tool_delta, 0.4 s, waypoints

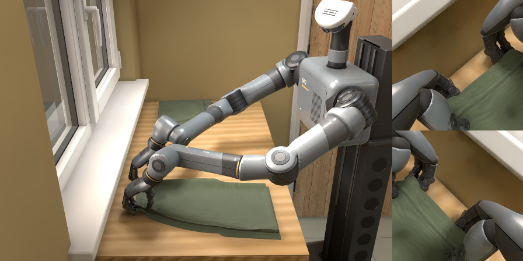R -199 862 1296, 9 99 -4, -97 8 -21, 30, tips 17 23 124, 25 68 125, 6 71 124, -14 67 121. L -199 862 1154, 7 100 6, 99 -6 -13, 31, tips 17 -23 123, 26 -69 125, 6 -70 124, -14 -66 121. Base. Camera 880, -1 45 89, 100 2 0

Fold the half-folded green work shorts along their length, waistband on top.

R499494505501500500486t500507500i499490499m500492500r500492500 L499507504499500500487t500494500i499508500m500508500r501509500 B500500500
